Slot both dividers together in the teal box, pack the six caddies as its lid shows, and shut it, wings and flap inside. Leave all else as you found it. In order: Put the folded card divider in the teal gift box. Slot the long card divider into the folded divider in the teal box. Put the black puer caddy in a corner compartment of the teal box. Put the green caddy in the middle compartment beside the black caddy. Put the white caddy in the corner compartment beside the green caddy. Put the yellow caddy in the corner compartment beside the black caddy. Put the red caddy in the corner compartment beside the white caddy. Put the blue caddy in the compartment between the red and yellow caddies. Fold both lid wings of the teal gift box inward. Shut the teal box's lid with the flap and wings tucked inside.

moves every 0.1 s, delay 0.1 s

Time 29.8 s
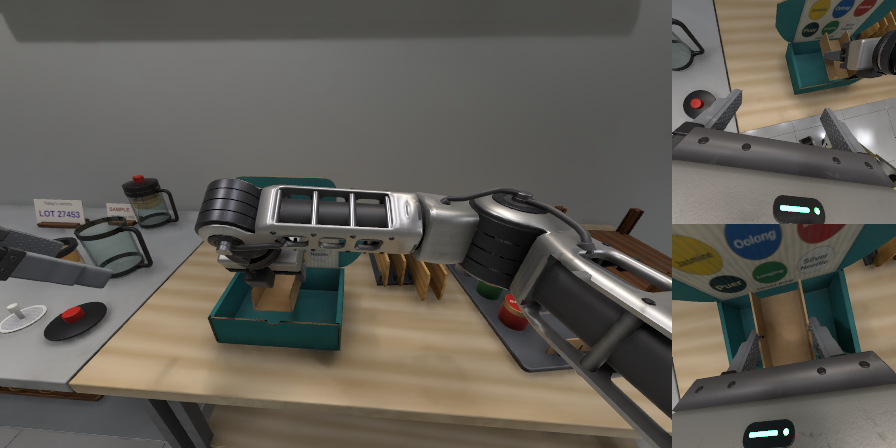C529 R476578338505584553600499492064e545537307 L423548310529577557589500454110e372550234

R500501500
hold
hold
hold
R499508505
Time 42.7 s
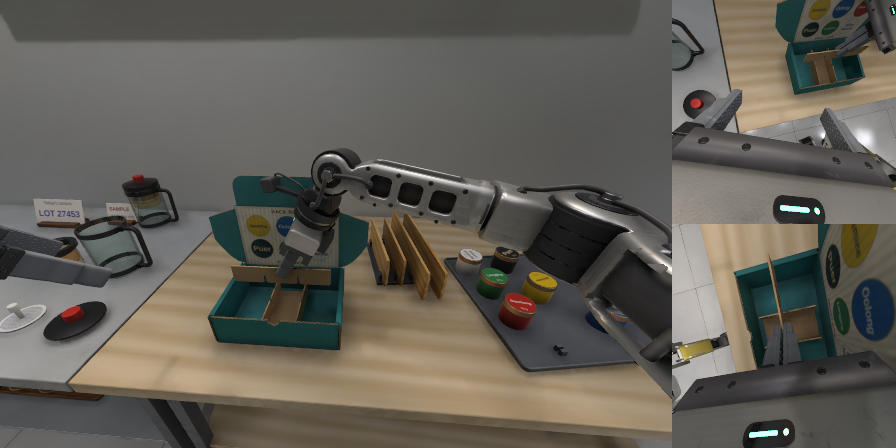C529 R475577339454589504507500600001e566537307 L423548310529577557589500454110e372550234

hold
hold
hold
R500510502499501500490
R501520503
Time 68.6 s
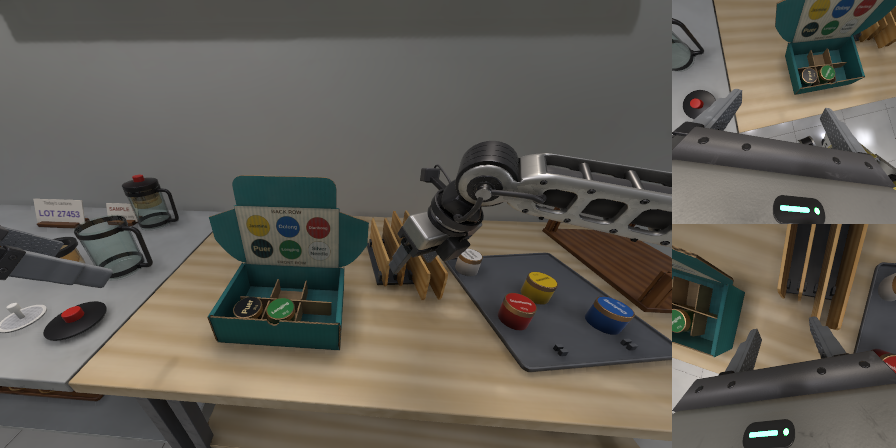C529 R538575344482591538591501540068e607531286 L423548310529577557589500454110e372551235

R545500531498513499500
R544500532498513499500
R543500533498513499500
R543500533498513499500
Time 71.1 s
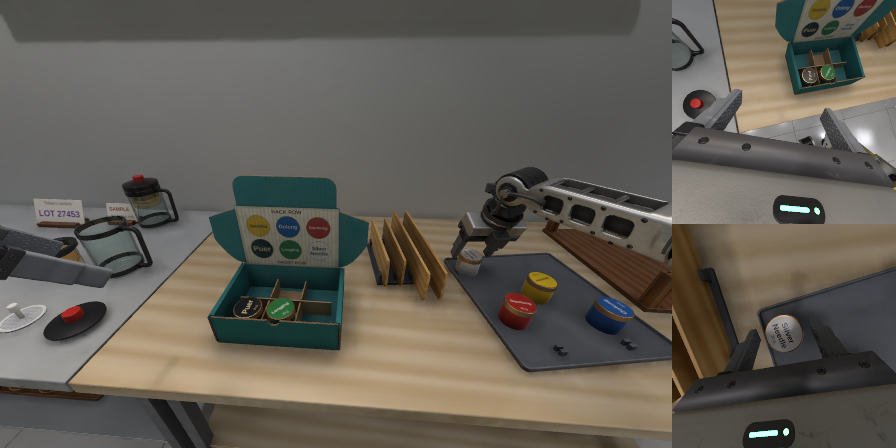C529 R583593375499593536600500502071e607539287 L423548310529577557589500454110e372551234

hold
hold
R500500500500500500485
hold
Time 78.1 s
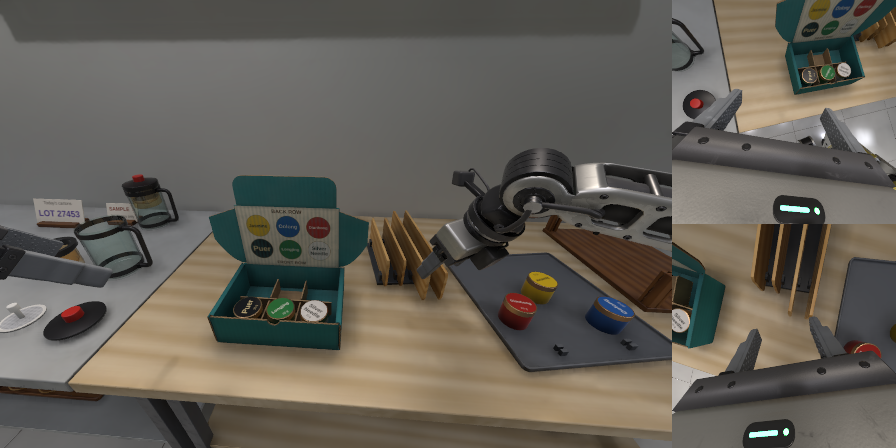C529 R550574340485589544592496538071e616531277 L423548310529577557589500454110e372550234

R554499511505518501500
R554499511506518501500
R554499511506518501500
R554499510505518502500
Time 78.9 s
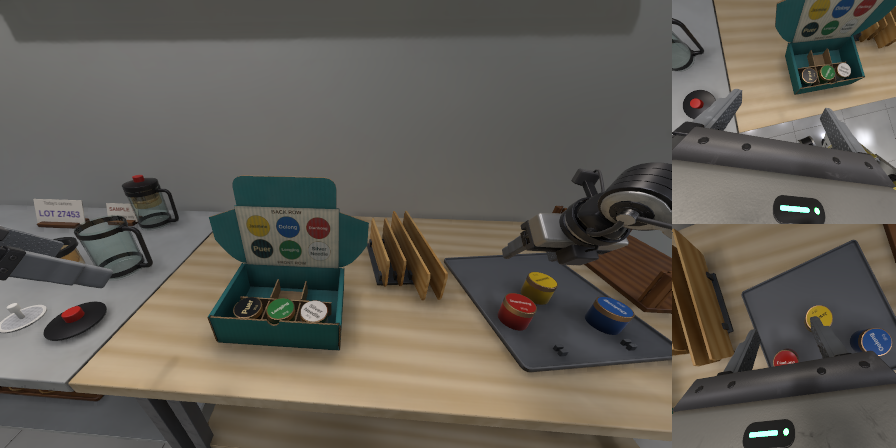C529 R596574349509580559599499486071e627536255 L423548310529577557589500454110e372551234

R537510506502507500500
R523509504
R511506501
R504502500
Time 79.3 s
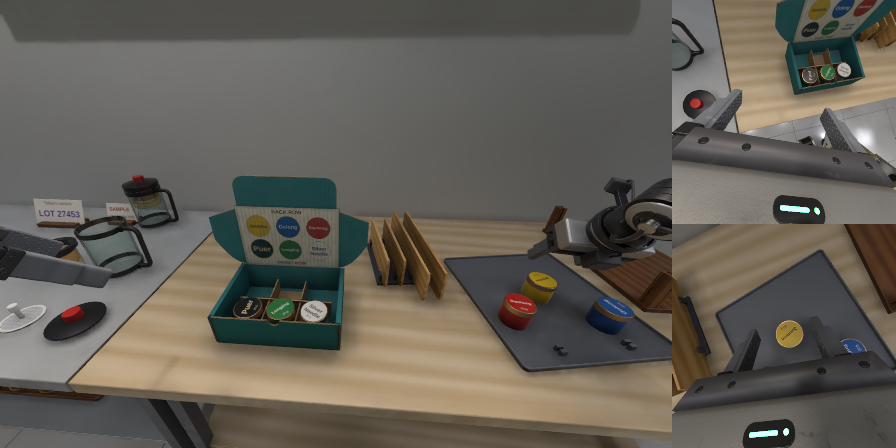C529 R610578352514579560597500478071e628537251 L423548310529577557589500454110e372551234

hold
hold
R499500500
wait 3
R499510502
R499520504
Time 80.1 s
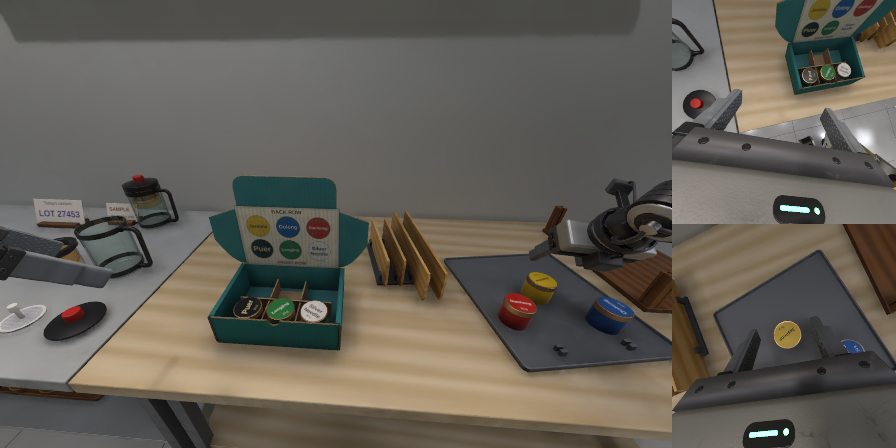C529 R611578352514579560597500478071e628537251 L423548310529577557589500454110e372551234

R499525503
R499525502
R500521501
R500516500
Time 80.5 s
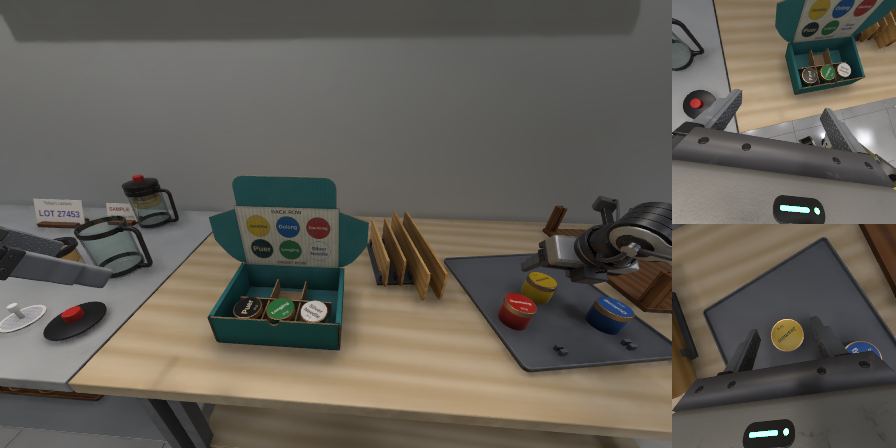C529 R610588353514579560598500478071e628539252 L423548310529577557589500454110e372551234

R500509499
hold
R500500500
R500499500500500500492
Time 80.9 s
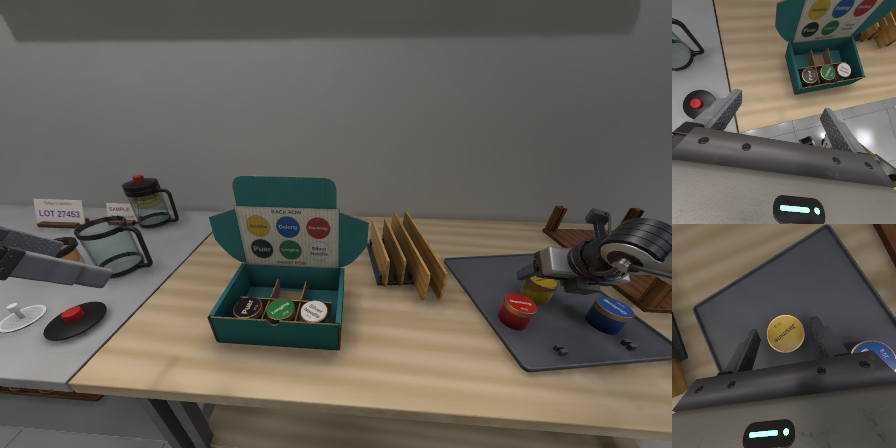C529 R610592353514579560598500478071e628539253 L423548310529577557589500454110e372551234

hold
hold
R500500500
R500500500500500500485
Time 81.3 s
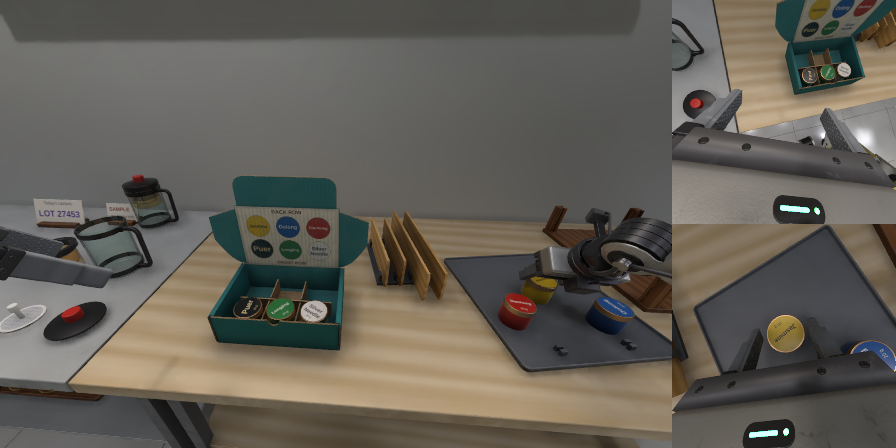C529 R610592353514579560598500478063e628539253 L423548310529577557589500454110e372551234

hold
hold
hold
R500490500
R500478500
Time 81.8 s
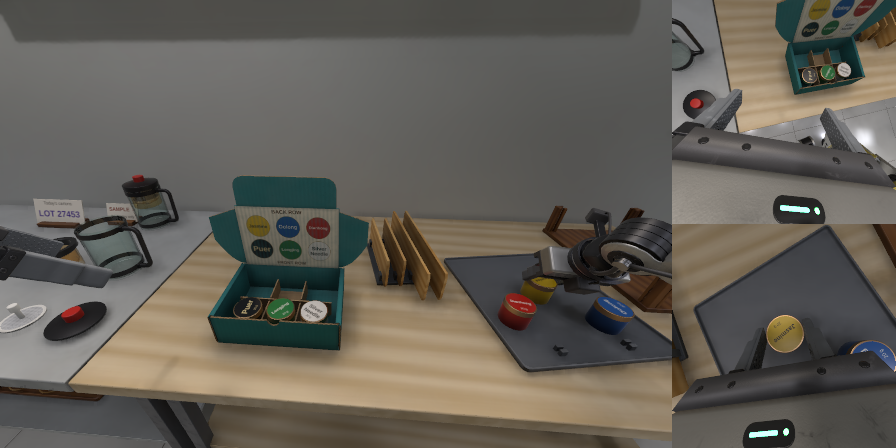C529 R610592353514579560598500478051e628539253 L423548310529577557589500454110e372551234

R500464501
R498455500500499500500e500490499 Le500499500
R488452498500497500500
R476457497500494500500
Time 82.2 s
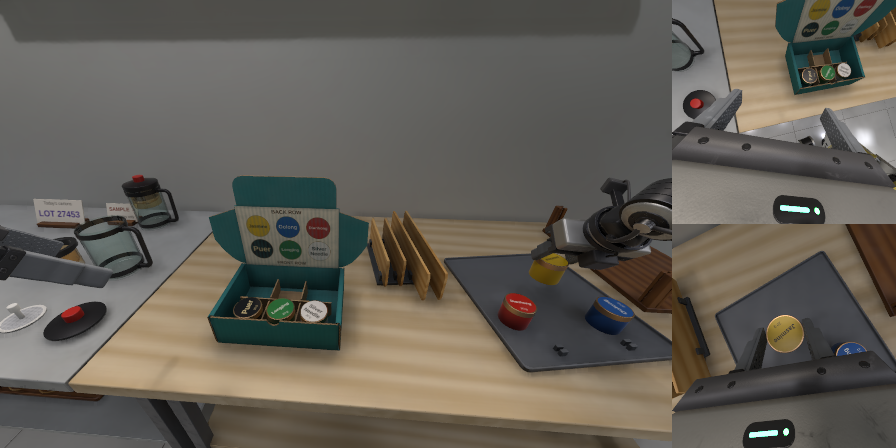C529 R609576353513579560598500479051e628537252 L423548310529577557589500454110e372551234

R461473495500490500500
R450488494500487500500
R444498493500486500500
R443500493500485500500
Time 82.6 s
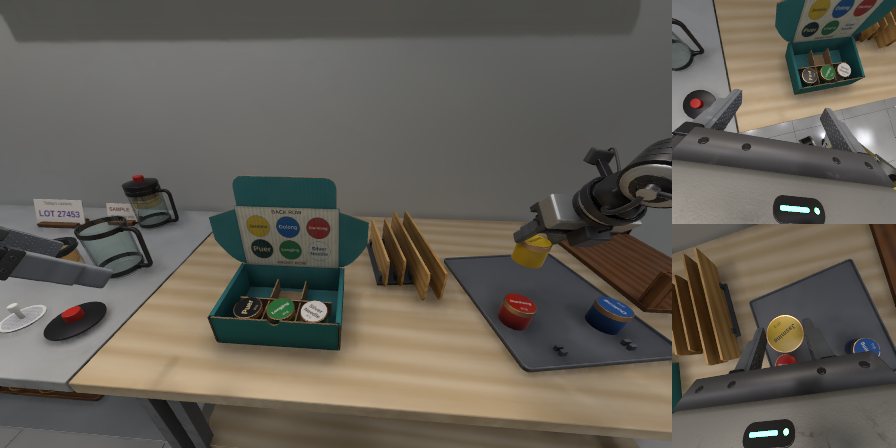C529 R592566350504579562600500494051e627534255 L423548310529577557589500454110e372551234

R443501492500485500500
R444500492500485501500e492494518
R444500492500485501500
R443500492500486500500
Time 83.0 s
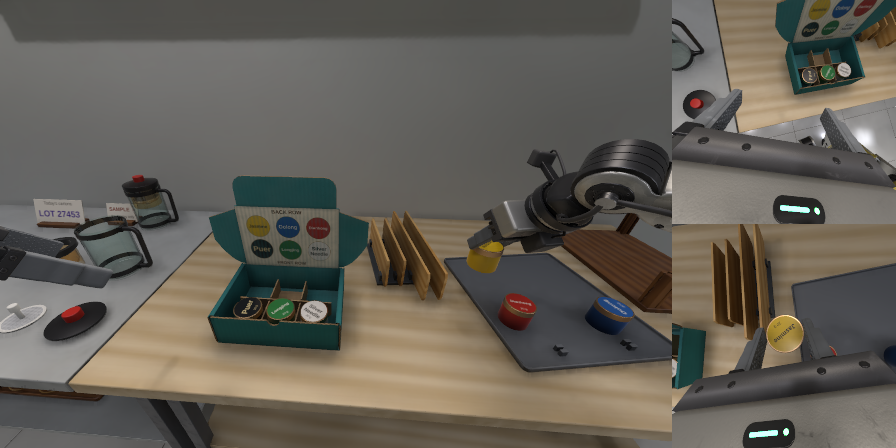C529 R567566347490579561599500516051e624533262 L423548310529577557589500454110e372551234

R443501492500486500500
R444500493500486500500
R444499494500487501500
R443499495500488501500e474493532
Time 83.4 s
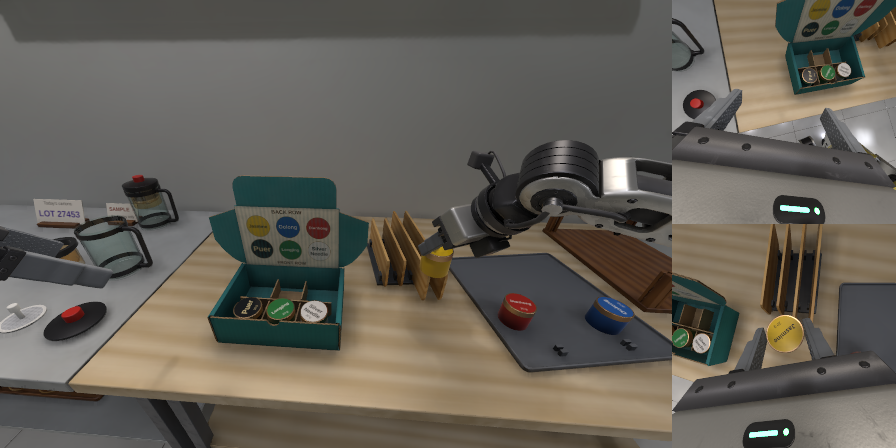C529 R543566344478579558593500536051e618532274 L423548310529577557589500454110e372551234

R444500497500489500500e471491532
R444500499500491500500
R445500501500492500500
R445500503500493500500
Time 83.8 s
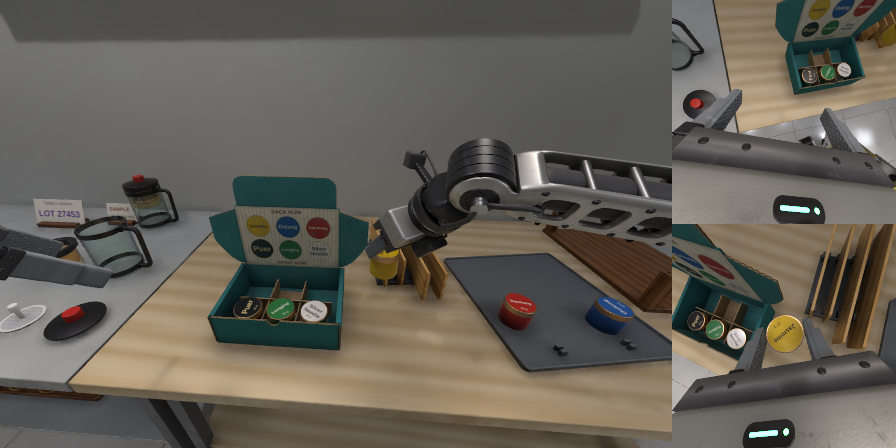C529 R521566343470579554587500549051e605529288 L423548310529577557589500454110e372550234

R445499505500494501500
R445499506500495501500e454496524
R445499506501495500500e454495520
R445499506501495500500e451496517
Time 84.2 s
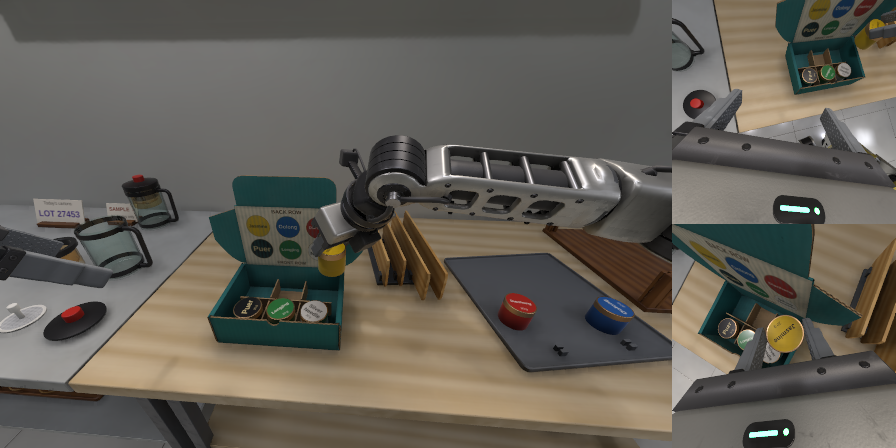C529 R494566345465579550582500557051e587528300 L423548310529577557589500455110e372550234

R446500506500495500500e453499513
R446501506500496501500e451501510
R449504506500496501500e454502506
R455508505501496500500
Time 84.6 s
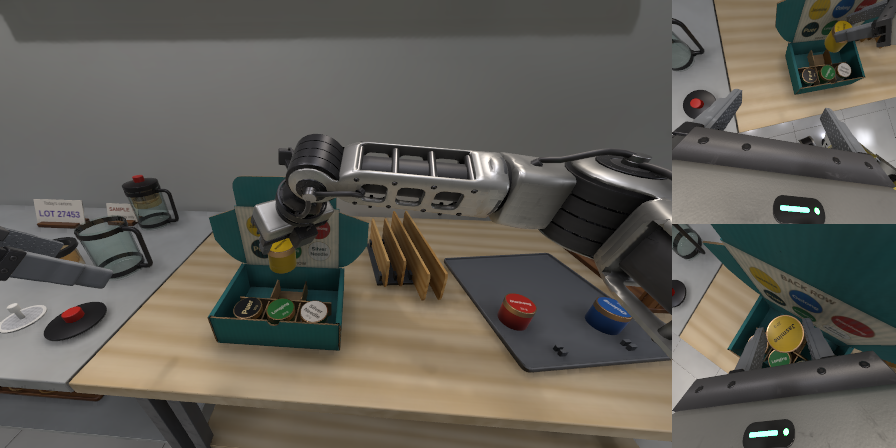C529 R471566347461579548578501563051e565527306 L423548310529577557589500454110e372551234

R470512504
R484513503
R494509502
R498505501
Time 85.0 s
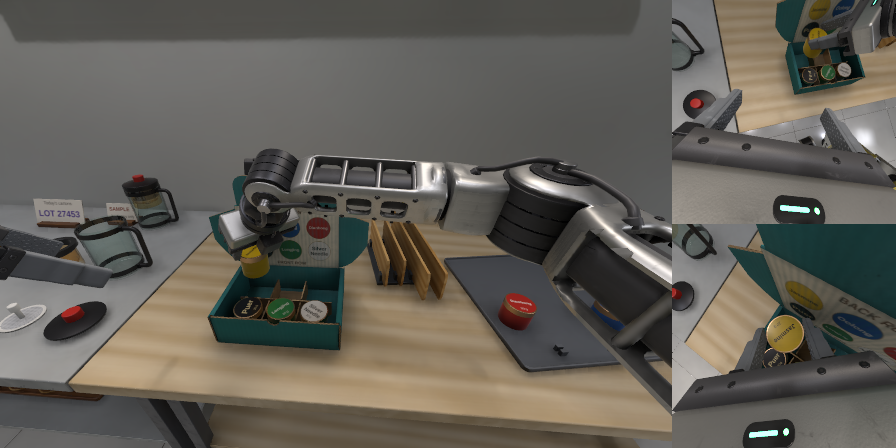C529 R460570349460579547576500565051e552529307 L423548310529577557589500454110e372550234

hold
R500502500
hold
hold
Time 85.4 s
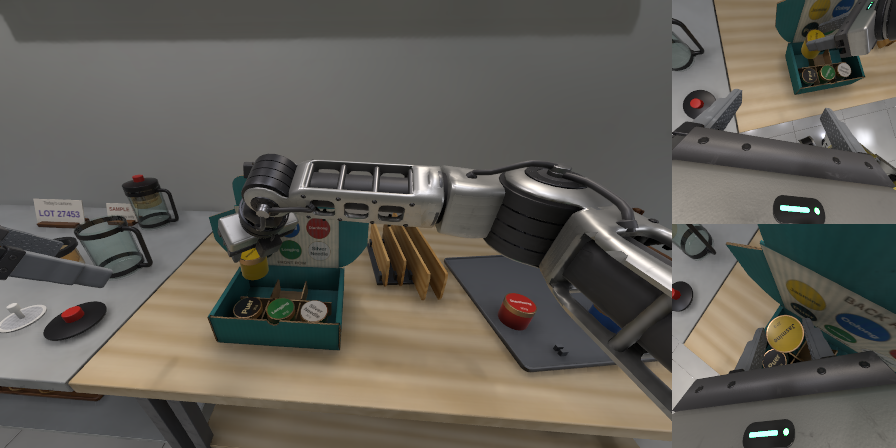C529 R459572349460579547576500565051e551530307 L423548310529577557589500454110e372550234

hold
R500509502
R500519503
R500524502
R500523501
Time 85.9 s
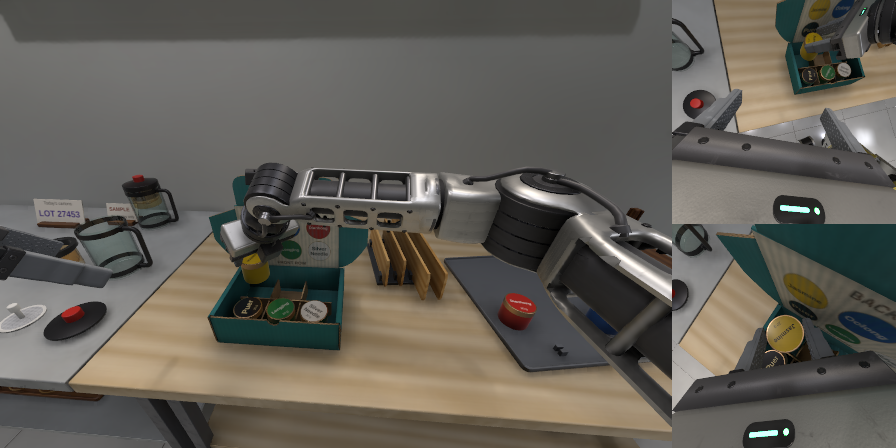C529 R459576349460579547576500565051e551532307 L423548310529577557589500454110e372550234

R500521500
R500518500
R500516500
R500516500
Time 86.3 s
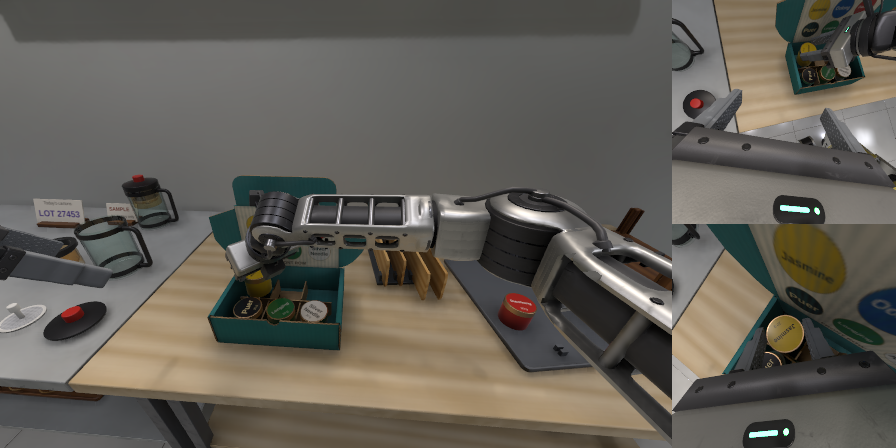C529 R459585350460579547576500565051e551537307 L423548310529577557589500454110e372550234

R500515500
R500513500
R500508500
R500503500500500500510
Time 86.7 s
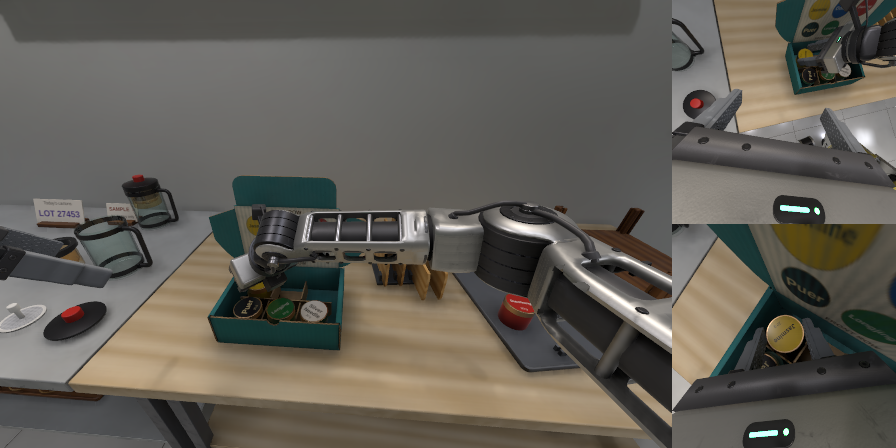C529 R459591350460579547576500565051e551541307 L423548310529577557589500454110e372550234

R500500500500500500505
hold
hold
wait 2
R501489500
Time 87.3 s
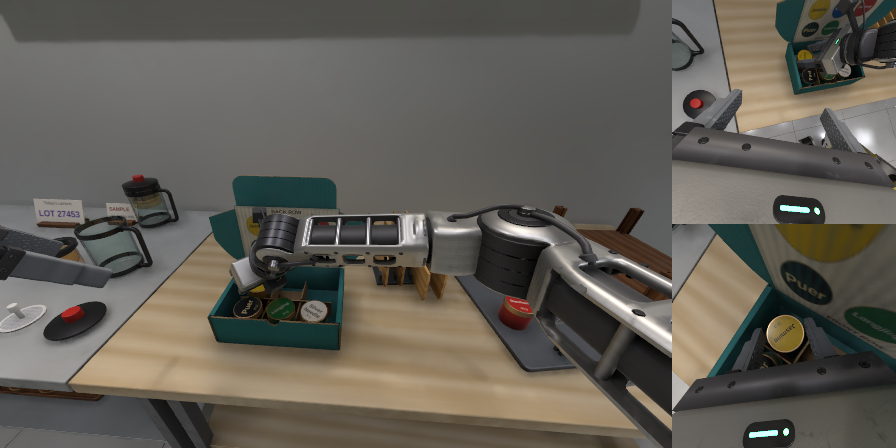C529 R459592350460579547576500565056e551541307 L423548310529577557589500454110e372550234

R501477500
R503463500
R509457499500501500503
R527466496500502500500
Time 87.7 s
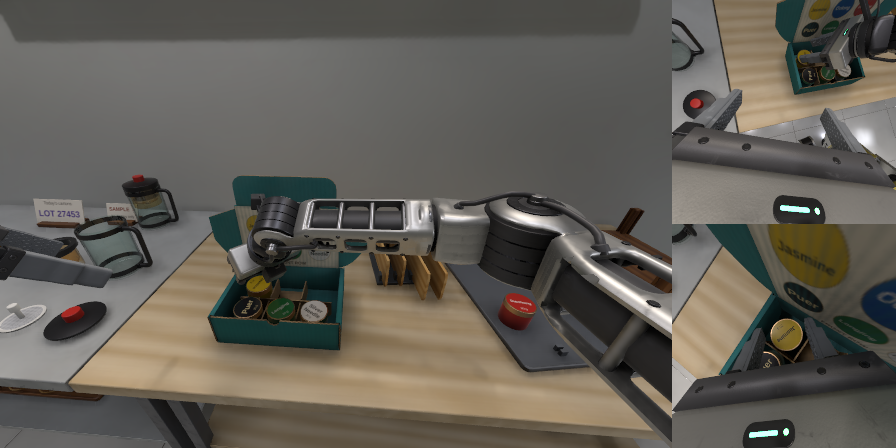C529 R459583350460579547576500565056e552537307 L423548310529577557589500454110e372550234

R545482494499504500500
R555494493499505500500e552491494
R557499493499505500505
R557501492499505500500
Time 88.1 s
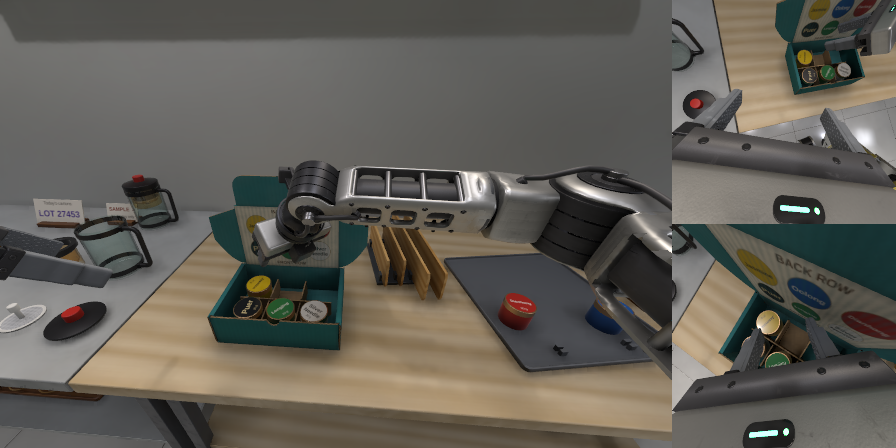C529 R476573347462579549579500561059e567530306 L423548310529577557589500454110e372550234

R558502492500505500500
R558502492500505499500
R558501493499506499504
R557501493499507500500e544499472
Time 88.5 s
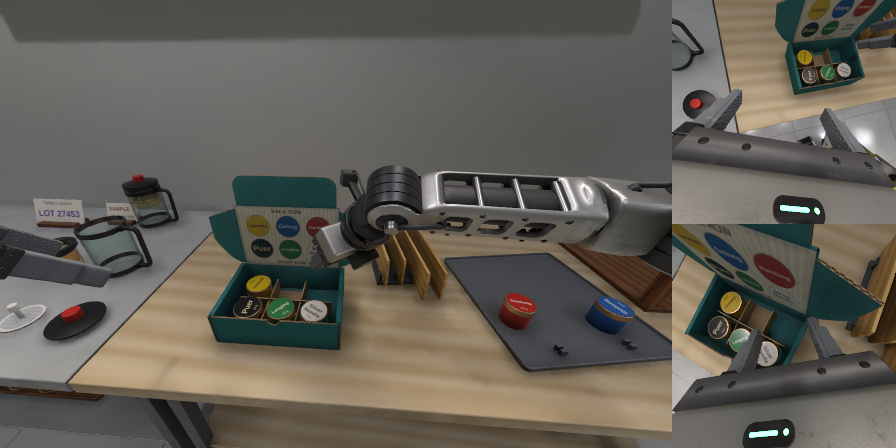C529 R498573344465578551583500556064e590531299 L423548310529577557589500454110e372550234

R558501493499508500500
R558501494499510500500
R558501494499512499500
R558501495499514499500
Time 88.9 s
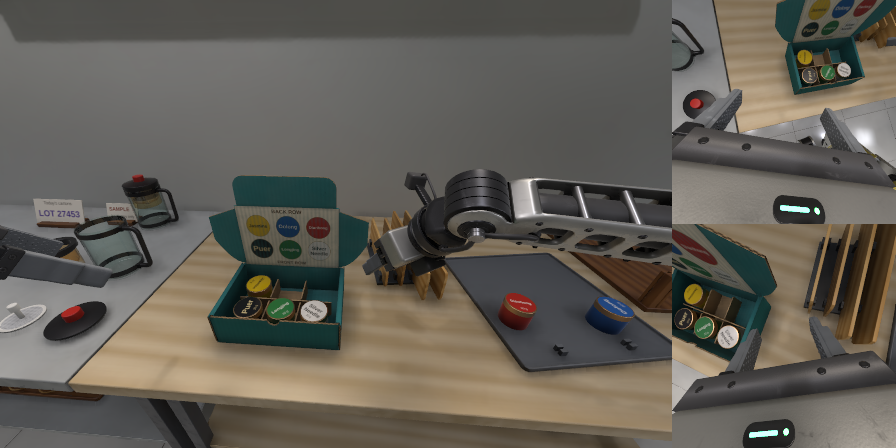C529 R525573341472579555590501544068e608532285 L423548310529577557589500454110e372550234

R559500495499515499503
R559500495499516500500
R559500495499518500500e520502464
R559501496499519499500e517500465
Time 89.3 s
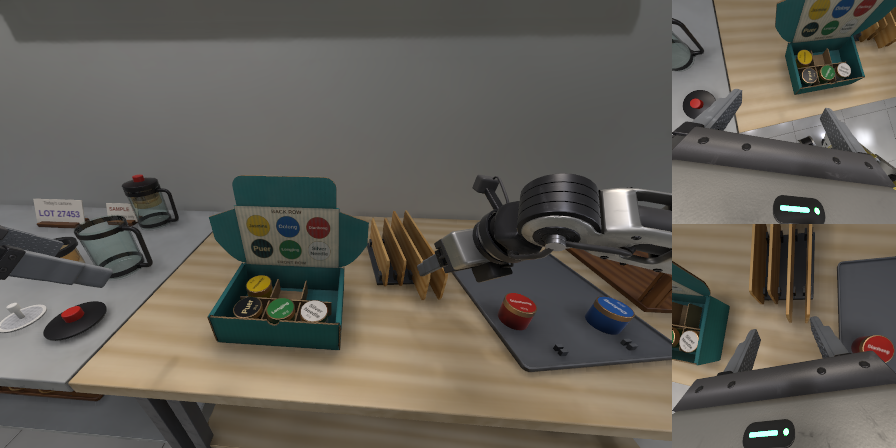C529 R551574339485580558597501524071e621534269 L423548310529577557589500454110e372550234

R559501496499519499500
R557504496499516500500
R552508495499512500500
R539511496499507499500
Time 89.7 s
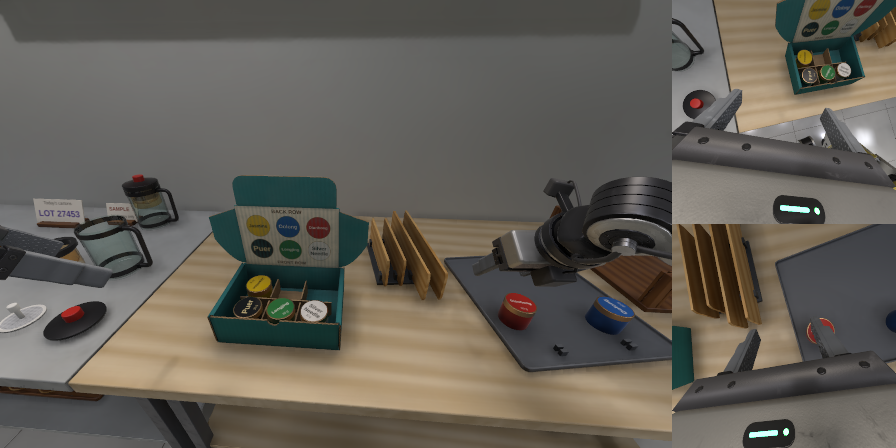C529 R576574337501581559600501497071e627535254 L423548310529577557589500454110e372550234

R525510497500503499500
R512506499
hold
R500500500
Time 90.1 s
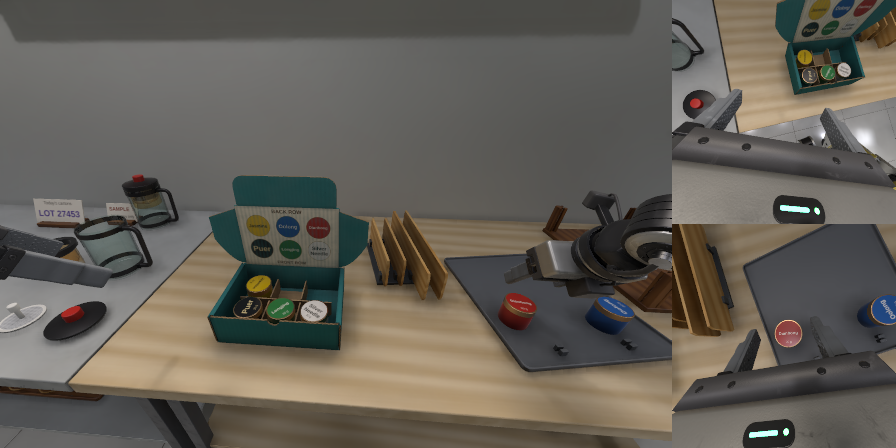C529 R588578336505581559600500491071e629537246 L423548310529577557589500454110e372550234

hold
hold
R499510502
R499520503500501500500
R500525503
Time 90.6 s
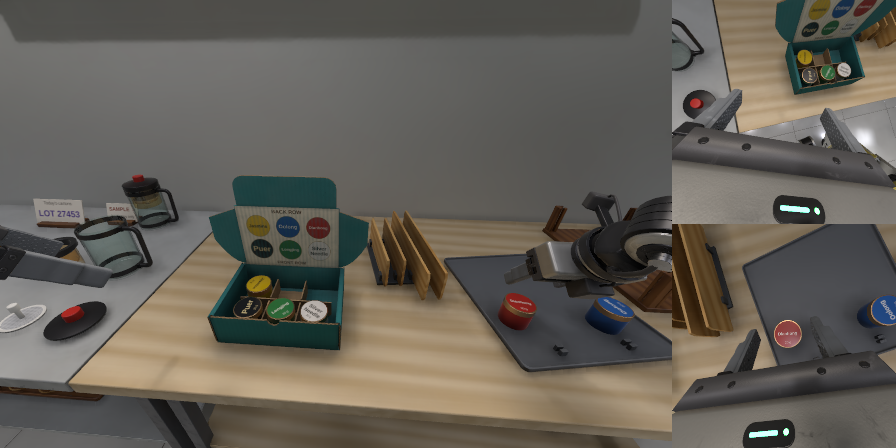C529 R588580336505581559600500491071e629537246 L423548310529577557589500454110e372550234

R500525501
R500521500
R500515500
R500508500
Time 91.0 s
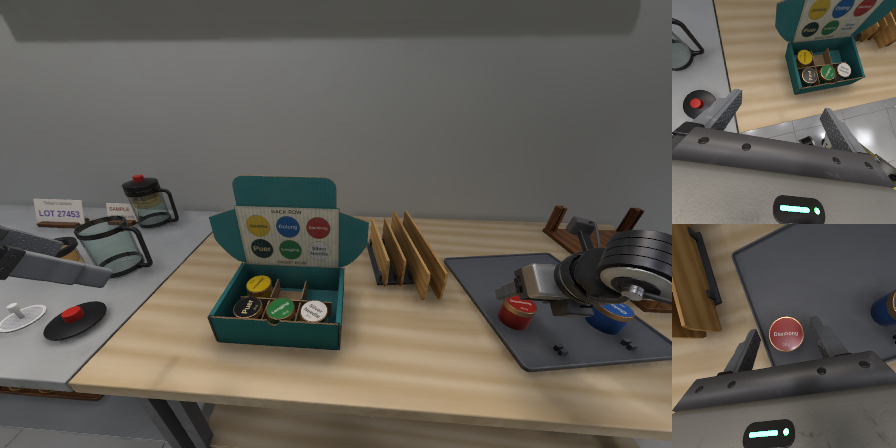C529 R588590337506581558599500490071e629538248 L423548310529577557589500454110e372550234

R500503500
hold
R500500500500500500492
hold
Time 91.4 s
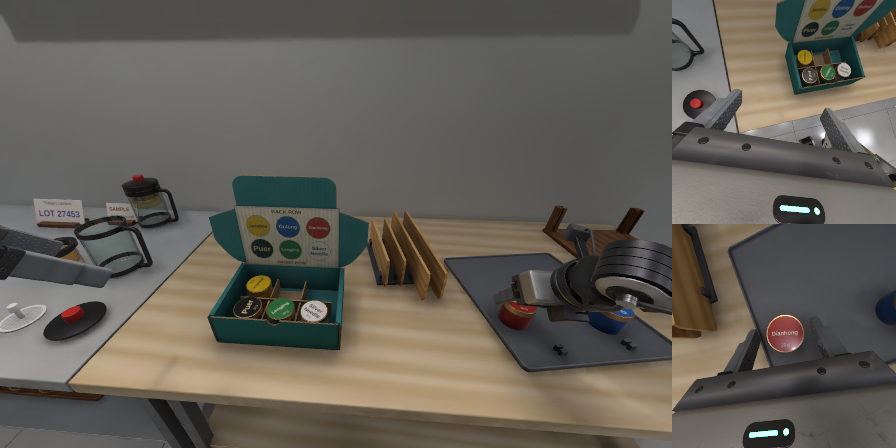C529 R588592337506581558599500490071e629538248 L423548310529577557589500454110e372550234

hold
hold
R500500500500500500485
hold
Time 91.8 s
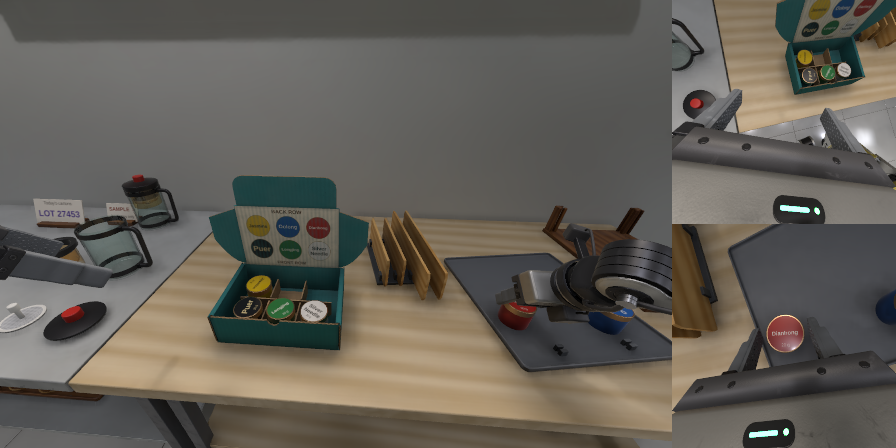C529 R588592337506581558599500490051e629538248 L423548310529577557589500454110e372550234

hold
hold
R500490500
R500479500
R500465500
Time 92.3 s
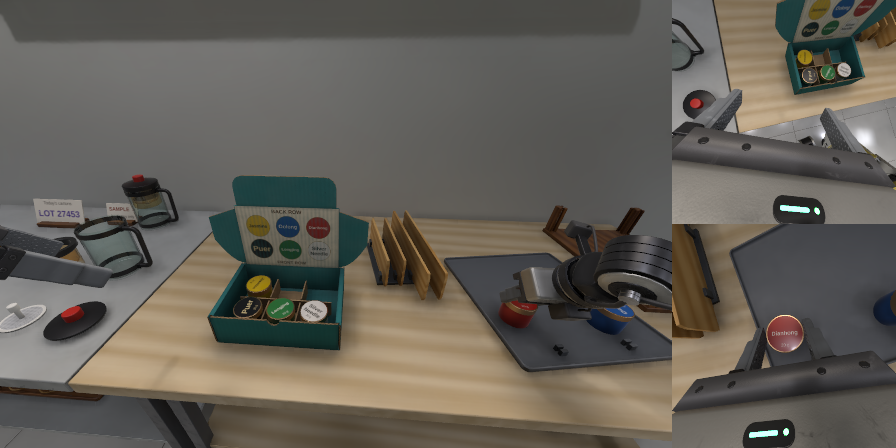C529 R588589337506581559599500490051e629538248 L423548310529577557589500454110e372550234

R499456501500499500500
R491453501500497500500
R480457502500493500500
R464471503500488500500e494490520
